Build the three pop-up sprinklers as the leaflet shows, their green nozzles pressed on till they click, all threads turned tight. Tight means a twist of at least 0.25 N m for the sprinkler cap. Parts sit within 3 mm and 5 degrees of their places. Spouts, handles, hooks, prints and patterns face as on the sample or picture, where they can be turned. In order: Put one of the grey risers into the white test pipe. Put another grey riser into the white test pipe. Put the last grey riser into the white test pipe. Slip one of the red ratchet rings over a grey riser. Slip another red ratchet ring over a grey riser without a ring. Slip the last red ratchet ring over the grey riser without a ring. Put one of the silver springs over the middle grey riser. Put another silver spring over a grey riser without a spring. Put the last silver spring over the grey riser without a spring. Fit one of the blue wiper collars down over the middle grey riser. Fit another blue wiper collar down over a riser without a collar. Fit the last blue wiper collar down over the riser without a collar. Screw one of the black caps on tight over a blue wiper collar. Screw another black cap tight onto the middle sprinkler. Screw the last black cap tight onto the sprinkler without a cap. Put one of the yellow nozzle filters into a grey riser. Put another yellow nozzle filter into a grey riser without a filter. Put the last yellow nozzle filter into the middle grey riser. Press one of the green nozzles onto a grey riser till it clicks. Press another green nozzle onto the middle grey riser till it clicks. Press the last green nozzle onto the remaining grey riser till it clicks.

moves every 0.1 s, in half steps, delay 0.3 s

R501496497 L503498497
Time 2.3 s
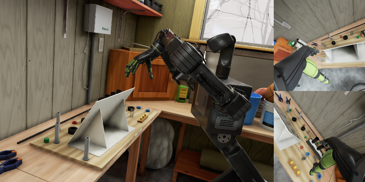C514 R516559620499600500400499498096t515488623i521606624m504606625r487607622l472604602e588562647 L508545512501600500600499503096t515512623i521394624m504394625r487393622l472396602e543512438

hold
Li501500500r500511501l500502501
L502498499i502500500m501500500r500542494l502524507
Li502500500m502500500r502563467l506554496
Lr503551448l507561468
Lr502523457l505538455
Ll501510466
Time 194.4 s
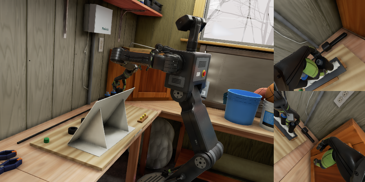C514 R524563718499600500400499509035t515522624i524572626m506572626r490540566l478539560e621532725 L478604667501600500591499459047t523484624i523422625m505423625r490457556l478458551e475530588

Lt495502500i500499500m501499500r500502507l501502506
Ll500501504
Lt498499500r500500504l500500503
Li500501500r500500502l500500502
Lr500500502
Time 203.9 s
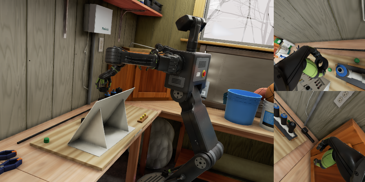C514 R523563718500600501400499509035t515522624i524572626m506572626r490540566l478539560e621531725 L455590611501600500594500535045t515484625i524423625m507424625r490457556l478458550e472527545

L542506595e514486607
L537516588e518502598
L522538554e514522565
L507548521
L500536500
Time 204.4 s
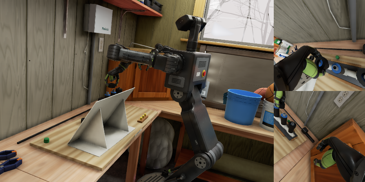C514 R524563718499600501400499509035t515522624i524572626m506572626r490540566l478539560e621531725 L466589638501600500594499535045t515484625i524423625m507424625r490457556l478458550e472524575

hold
L499498497
L501498498
hold
hold
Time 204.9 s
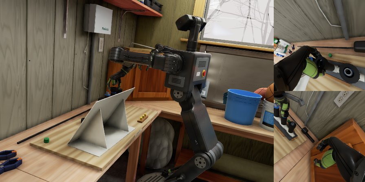C514 R524563718500600500400500509035t515522624i524572626m506572626r490540566l478539560e622531725 L469597646501600499594499535045t515484625i524423625m507424625r490457556l478458550e474529584

L500498496
L498498495
hold
hold
hold
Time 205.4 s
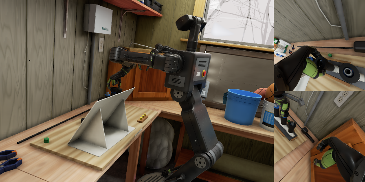C514 R524563718499600500400499509035t515522624i524572626m506572626r490540566l478539560e622531725 L469597646501600500594499535045t515484625i524423625m507424625r490457556l478458550e474529584

L502500496
L501504494
L502506492
L501506494
L502506496
L501508498
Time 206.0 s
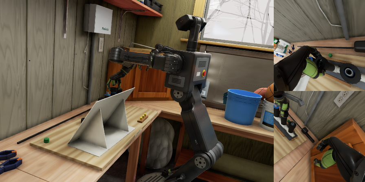C514 R524563718499600500400499509035t515522624i524572626m506572626r490540566l478539560e622531725 L469598645501600500594499535045t515484625i524423625m507424625r490457556l478458550e474529583

L501508498
L501508498
L499508497
L500508496
L502508496
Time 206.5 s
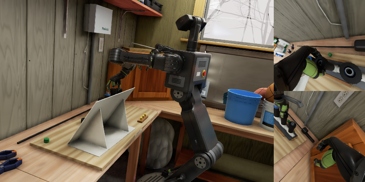C514 R524563718499600500400499509035t515522624i524572626m506572626r490540566l478539560e622531725 L469600645501600500594499535045t515484625i524423625m507424625r490457556l478458550e474531583

L500510496
L500498496
Lt501483497m499507499
hold
hold
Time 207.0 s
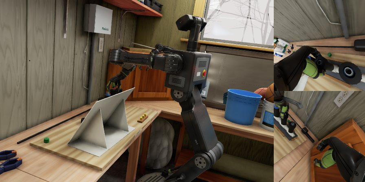C514 R524563718499600500400499509035t515522624i524572626m506572626r490540566l478539560e622531725 L469602645500600500594500535045t515484625i524423625m507424625r490457556l478458550e474532583

hold
hold
L500500496500544500500
L500500496498588499500
L500500496500606500500e485476419
L500500496500608500500
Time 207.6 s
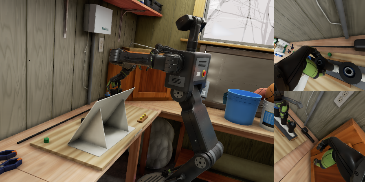C514 R524563718499600500400499509035t515522624i524572626m506572626r490540566l478539560e622531725 L469602645501600500595499531045t516483625i524423625m506424625r490457556l478458550e474532583

L500500496499608502500
L502500496499606502500t498483497i499509499e499484421
L502500496500598500500
L502500496500588500500e504468464
L502500496500578500500
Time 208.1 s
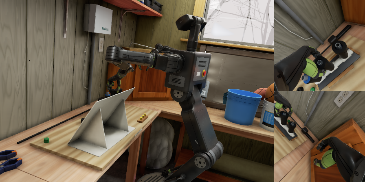C514 R524563718499600500400499509035t515522624i524572626m506572626r490540566l478539560e622531725 L469602645500600498579499439045t517483625i523423625m506424625r490457556l478458550e470527562

L502500496500564500500
L500500496500554500500
L499500497500550500500
L499500497500550500500e497528496
L499500497500554500500
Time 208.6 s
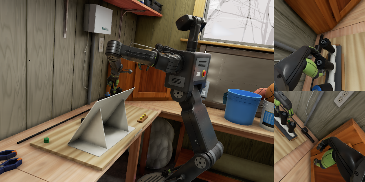C514 R524563718499600500400499509035t515522624i524572626m506572626r490540566l478539560e622531725 L469602645499600498519498402045t515483624i523422625m506423625r490457556l478458550e471520554

L499500497500558500500
L499500497500560500500
L501500498500570500500
L501500498500586500500
L501500498498598499500e502530581
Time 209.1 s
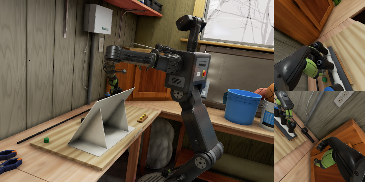C514 R524563718499600500400499509035t515522624i524572626m506572626r490540566l478539560e622531725 L469602645499600499470499404045t515483625i523422625m506423625r490457556l478458550e471526553

L501500498497604501500
L501500498499608502500
L501500498500608500500e523510610
L502500496497606501500
L502500496496608503500e538498608
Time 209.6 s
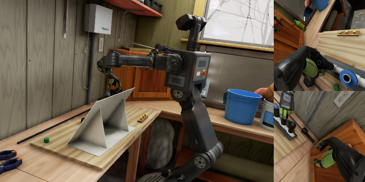C514 R523563718500600500400500509035t515522624i524572626m506572626r490540566l478539560e622531725 L469602645499600500409499460045t515483624i523422625m506423625r490457556l478458550e471535569

L502500496499608502500
L502500496499608502500
L502500496499590502500
L502498496499550502500
Le506492514
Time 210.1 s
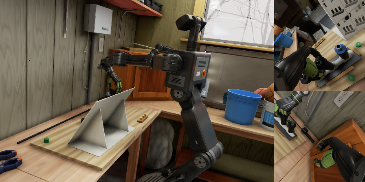C514 R524563719500600500400499509035t515522624i524572626m506572626r490540566l478539560e622531725 L469602646500600502417499555045t515483625i523423625m506423625r490457556l478458550e478536595

hold
hold
hold
Lt499490498i500505499m501504499
Lt500498500i500501500m500501500
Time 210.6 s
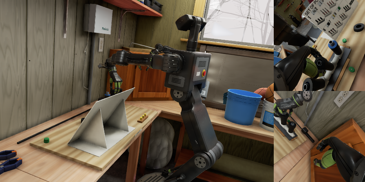C514 R524563718499600500400499509035t515522624i524572626m506572626r490540566l478539560e622531725 L469602645500600501438499579045t515484625i523423625m506424625r490457556l478458550e481534600

Lt500502500i500498500m500498500
L501498498500490500500t500503500i500496500m499496500
L501500498500452500500t500505500i500494500m500494500r500501502l500501501
L502500496502414501500t500504500i500496500r500503503l501503503
L498498495502396501500t500502500r500502506l500501504e469506440
L498496495503390499500r500501504l501501503
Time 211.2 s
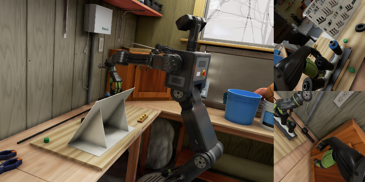C514 R524563718499600500400499509035t515522624i524572626m506572626r490540566l478539560e622531725 L469602646500600501432500574051t515487625i524420625m506421625r490457556l478458550e481534601

L500496496503390499500t500499500r500500503l501500505
L502496496503390499500r500499504e470498398
L501498498503388499500r500500504l500500504
L501498498503388499500r500500502l500500502e486486399
L501498498503392499500r500500502
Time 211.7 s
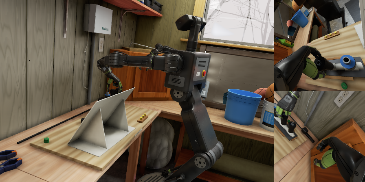C514 R524563718499600500400499509035t515522624i524572626m506572626r490540566l478539560e622531725 L469602645498600500401499485057t515489625i524417625m506417625r490460562l479461556e474537582

L501496498502398501500e497462429
L503496499502416501500
L503496499503436499500e503454477
L503496499503446499500
L503498499502448501500
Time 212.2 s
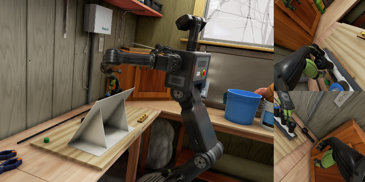C514 R524563718500600500400500509035t515522624i524572626m506572626r490540566l478539560e622531725 L469602645499600498458498409057t515489625i524417625m506417625r490460566l479461559e470531557

L504498497500450500500e504462511
L504498497501452498500e502484501
L504498497501452498500e498516495
L501498498500452500500e496536489
L498498499500450500500e496546494
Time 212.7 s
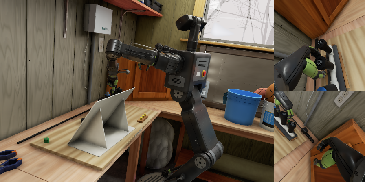C514 R524563718500600500400499509035t515522624i524572626m506572626r490540566l478539560e622531725 L469602645499600498506498400057t515489625i524417625m506417625r490460566l479461559e471518554

L501500498500438500500
L501498498502420501500
L500496500502406501500
L500496500502396501500e498516575
L503498499500392500500
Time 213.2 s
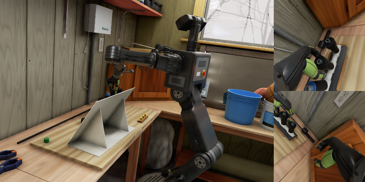C514 R524563718500600500400500509035t515522624i524572626m506572626r490540566l478539560e622531725 L469602645501600498555498417057t515489625i524417625m506417625r490460566l479461559e471526553

L503498499500390500500e510520597
L503500499500388500500e516522597
L503500499500388500500
L504502497499390497500e525514589
L504498497499390497500e527478580
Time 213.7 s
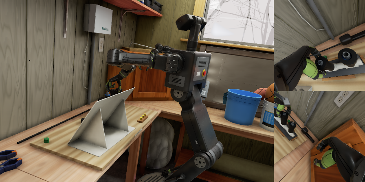C514 R524562718499600500400499509035t515522624i524572626m506572626r490540566l478539560e622531725 L469602645501600500600499500057t515489625i524417625m506417625r490460566l479461559e471532572

L502496496500390500500t500495500i500505500m500505500e530458580
L501496498500390500500e531464569
L500498500500410500500i500505500m500505500e523490547
L498496499500454500500t501501500i500505500m500505500
L500498496501510498500t501499500i500501500m500501500
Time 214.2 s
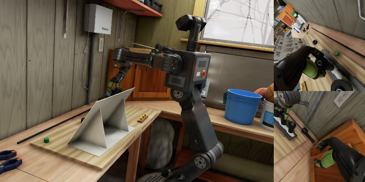C514 R524563718499600500400499509035t515522624i524572626m506572626r490540566l478539560e622531725 L469602645501600500551499586052t515487625i524420625m506420625r490460566l479461559e478530594

L502498496502564501500t501492499i500503500m500503499r500500498l500500499
L502498496502598501500t501486498i499506499m500506498r500500497l501500497e486466471
L502498496500608500500t500484498i499507499m500507498
L500498496497610501500t499484497i499509498m500509498r500500497l501499497
L500498496499610502500r500500497
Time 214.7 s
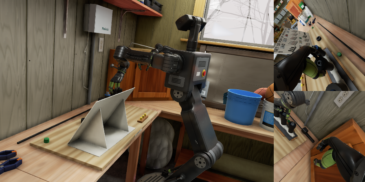C514 R524563718499600500400499509035t515522624i524572626m506572626r490540566l478539560e622531725 L469602645501600501551499586047t516485625i524423626m506423625r490460565l479461559e479527597

L500498496500610500500l500500498
L500498496500612500500r500500497l500500498
L500498496499610502500e485482414
L502498496499610502500t498484497r500499497l500499498
L502498496500608500500e491508411
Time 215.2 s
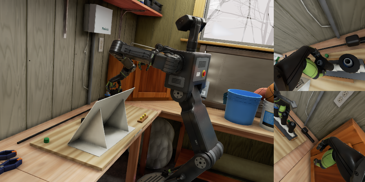C514 R524563718499600500400499509035t515522624i524572626m506572626r490540566l478539560e622531725 L469602645502600499600498500045t516484624i524424625m506424625r490460561l479460555e474519582

L500498496500604500500
L500498496500594500500t498485498r500499498l500499498
L500498496500568500500
L500498496502548501500e505474503
L500498496501540498500i499510499m500510498r499498499
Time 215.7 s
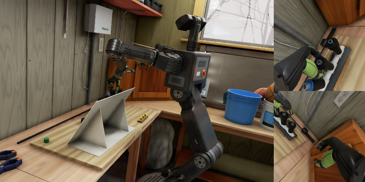C514 R523563718500600500400500509035t515522624i524572626m506572626r490540566l478539560e622531725 L469603645500600498554498416045t516483624i524423625m506423625r490459558l479459552e471518559

L499498497501536498500
L497498496500534500500e501496507
L499498497499536502500
L499498497500542500500e488566474
L499498497500548500500e487590471
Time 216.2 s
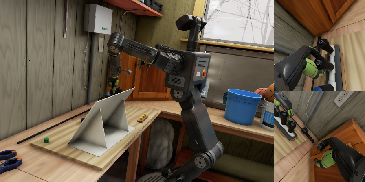C514 R524563718499600500400499509035t515522624i524572626m506572626r490540566l478539560e622531725 L469602645499600499513499401045t514483624i524423625m506423625r490457556l478458551e473510559

L497498496500550500500
L497498496500552500500
L497498496498566499500
L499498497498584499500
L499500497500598500500
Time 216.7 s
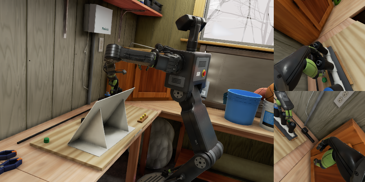C514 R524563718499600501400499509035t515522624i524572626m506572626r490540566l478539560e622531725 L469602645499600499471499404045t514484624i524424625m506423625r490457556l478458551e471524554

L499498497500606500500e506522599
L499498497499610502500
L498498499499612502500t501484498
L501498498497610501500
L501498498497610501500e540498607
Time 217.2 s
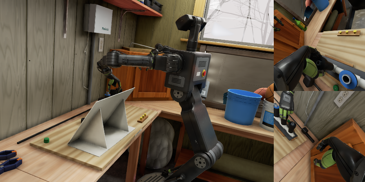C514 R523563718500600501400499509035t515522624i524572626m506572626r490540566l478539560e622531725 L469602645499600501409499459045t514484624i524424625m506423626r490457556l478458551e471535568

L501500498498612504500
L501498498498612504500
L501498498497586501500
L501498498497542501500
hold
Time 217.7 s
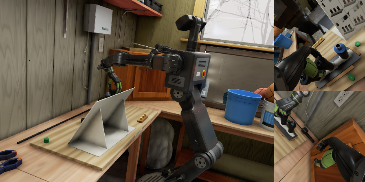C514 R524563718500600500400499509035t515522624i524572626m506572626r490540566l478539560e622531725 L469603645500600502418499558045t515484625i524424625m506424625r490457556l478458551e479536595

hold
L501498498501502503500t499487498i500506499m500506498
Lt500496500i500502500m500502500e503496508
L501498498500498500500t500501500i500499500m500499500
L501498498500488500500t500503500i500497500m500497500
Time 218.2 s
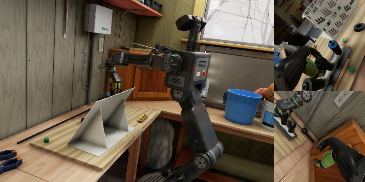C514 R524563718499600500400499509035t515522624i524572626m506572626r490540566l478539560e622531725 L469603645500600501438500578045t516485625i524424625m506424625r490457556l478458551e481535601

L502498496500452500500t500505500i500495500m500495500
L500500496500414500500i499495500m500494500r500502504l500502504e483510462
L498500495502396501500t499502500m500497500r500501503l500501503
L500498496503392499500i500499500r500502507l501502506e465500422
L500496496503390499500r500501504l501501503
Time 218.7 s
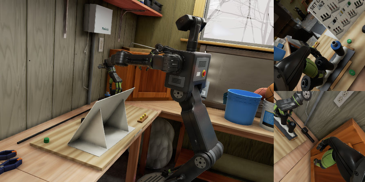C514 R524563719499600500400499509035t515522624i524572626m506572626r490540566l478539560e622531725 L469603646500600501421499561054t516488625i524420625m506419626r490457556l478458551e481536599

L500496496503388499500r500500504l500500502
L502496496503388499500r500500502l500500502e477494388
L502496496503390499500r500500502l501501502
L501496498503396499500r500500502l501501503e494478410
L501498498502404501500r500500502
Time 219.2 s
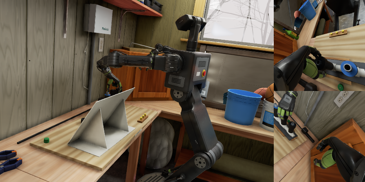C514 R524563718499600500400499509035t515522624i524572626m506572626r490540566l478539560e622531725 L469603645499600500406499465057t515490625i524418626m506417626r490459563l478460556e472536576

Re496500500 L503498499502420501500r500501501e502462456
L504496500503436499500r500501501e503452477
L503498499503446499500
L501500498500450500500
L501498498500452500500
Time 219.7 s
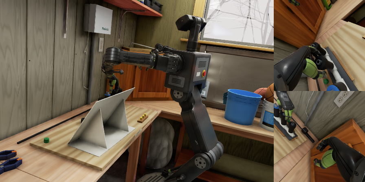C514 R524562718500600500400499509035t515522624i524572626m506572626r490540566l478539560e622531725 L469603645499600499466499406057t515490625i524418626m506417626r490459566l479461560e470529555

L504496497500454500500e504460513
L505498498501456498500e501492503
L503498499501456498500e497522492
L501500498500454500500e495542484
L499498497502450501500
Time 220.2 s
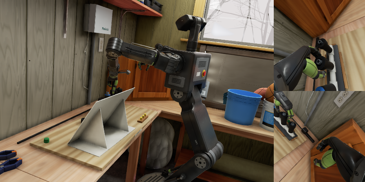C514 R524563718499600500400499509035t515522624i524572626m506572626r490540566l478539560e621531725 L469603645499600498511498401057t515490625i524418626m506417626r490460566l479461560e472516556

L499498497502434501500
L501498498500416500500
L502496501500402500500
L502498501502394501500e501520583
L503498499502390501500
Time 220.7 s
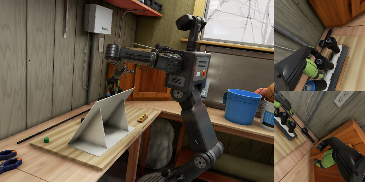C514 R523563718500600501400500509035t515522624i524572626m506572626r490540566l478539560e622531725 L469603645500600498559499419057t515490625i524418626m506417626r490460566l479461560e471524554

L501498498500390500500e512518597
L501500498499390497500
L503498499501388498500
L504498497499388497500e526514582
L504500497498390499500t500499500i500502500m500503500e530482580
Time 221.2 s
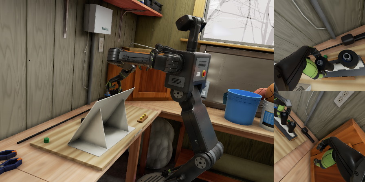C514 R524563718500600500400499509035t515522624i524572626m506572626r490540566l478539560e621531725 L469603645501600500600499505057t515490625i524418626m506417626r490460566l479461560e471530574

Re497496501 L503498499500390500500t500490500i500505500m500505500e532462579
L501498498500392500500i500505500m500505500e531472564
Re496502500 L501494498500422500500t500496500i500505500m500506500
Lt501500500i500502500m500502500
L500500496501528498500t501495499i499504500m500503499r500500499l500499499e497490492
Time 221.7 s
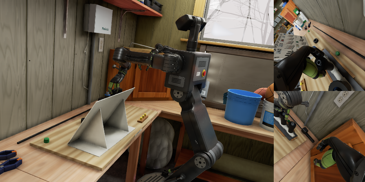C514 R524563718500600500400500509035t515522624i524572626m506572626r490540566l478539560e622531725 L469603645501600500546499589050t514485625i524421626m506421626r490460566l479461560e478530595

L499498497502578501500t502487498i499506499m500505498r500500497l501500497
L500500496499602502500t501483497i499507499m500507498
L500498496499610502500r500500497l501500497
L499498497500612500500t499483497i499509499m500508499r500500497l501500497
L499498497500610500500
